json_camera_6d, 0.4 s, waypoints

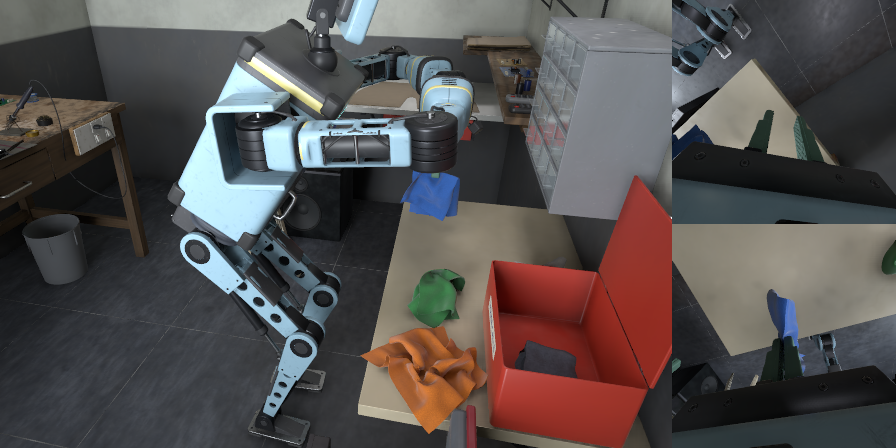R 257 -134 1263, -1 87 50, -28 48 -83, 4. L 319 -207 1474, -1 92 39, 89 -17 43, 30. Base. Camera 672, 0 -87 -49
{"right": {"position": [0.257, -0.134, 1.263], "rotation": [0.961, 0.143, -0.237, -0.276, 0.476, -0.835], "gripper": 0.004}, "left": {"position": [0.319, -0.207, 1.474], "rotation": [-0.459, -0.354, 0.815, 0.888, -0.169, 0.427], "gripper": 0.030}, "base": [0.000, 0.000, 0.000]}

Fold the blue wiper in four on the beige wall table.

{"right": {"position": [0.257, -0.133, 1.263], "rotation": [0.961, 0.142, -0.237, -0.276, 0.476, -0.835], "gripper": 0.005}, "left": {"position": [0.319, -0.207, 1.474], "rotation": [-0.459, -0.354, 0.815, 0.888, -0.169, 0.428], "gripper": 0.030}, "base": [0.000, 0.000, 0.000]}
